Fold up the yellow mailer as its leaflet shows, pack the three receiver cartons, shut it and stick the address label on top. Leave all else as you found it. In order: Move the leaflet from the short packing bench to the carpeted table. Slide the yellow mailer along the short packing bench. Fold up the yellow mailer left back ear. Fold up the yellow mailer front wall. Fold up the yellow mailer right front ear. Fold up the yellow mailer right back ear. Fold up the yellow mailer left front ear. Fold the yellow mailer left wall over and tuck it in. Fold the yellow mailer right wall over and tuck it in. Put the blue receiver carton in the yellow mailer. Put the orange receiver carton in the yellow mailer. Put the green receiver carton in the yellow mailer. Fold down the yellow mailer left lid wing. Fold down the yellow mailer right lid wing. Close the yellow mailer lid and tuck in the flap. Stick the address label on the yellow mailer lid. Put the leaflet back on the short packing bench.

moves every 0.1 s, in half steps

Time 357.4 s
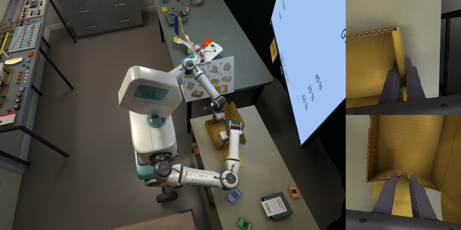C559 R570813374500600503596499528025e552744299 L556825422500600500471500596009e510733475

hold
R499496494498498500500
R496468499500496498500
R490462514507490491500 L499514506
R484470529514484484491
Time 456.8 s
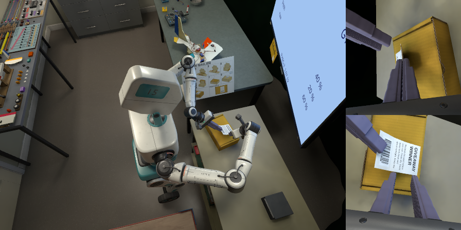C559 R578795385485593534592500540029e555725294 L560797391576564487435571471000e508720468

R488512514 L476544490
R486514516 L478544489
R484522523 L487528494
R483530531e504506522
R483534533e505508528
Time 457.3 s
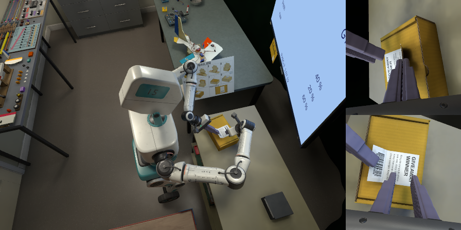C559 R574801391485593534591500541029e556727299 L557804390576564487435571472000e511726465

R484538529e504514524
R491542518e503518516
R497542509 L500498500500498500516
R500528502
L500500500500500500500
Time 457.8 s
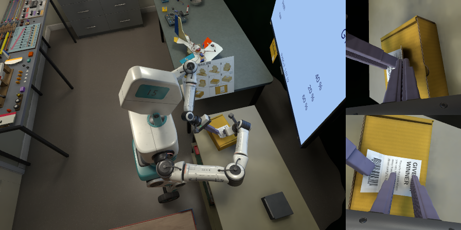C559 R572808394485593534591500540029e556730303 L557804390576564487436571471000e511726465

hold
hold
hold
hold
hold
hold
